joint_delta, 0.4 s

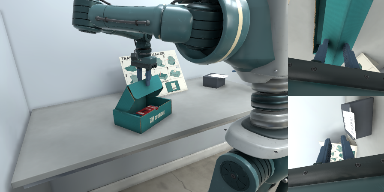R joints 34 87 -81 83 -113 -41 108, 475 -542 139, 97 19 -16, -15 -3 -99, 24. L joints 102 40 -109 108 91 -76 -4, 449 158 190, 8 2 -100, 94 33 8, 35. Torso joints 492. Base. Camera -290 591 421, 82 -47 -33, -52 -85 -7

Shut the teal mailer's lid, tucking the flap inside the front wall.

R500500500500500501499500 L500496468588366517617515 B500500500
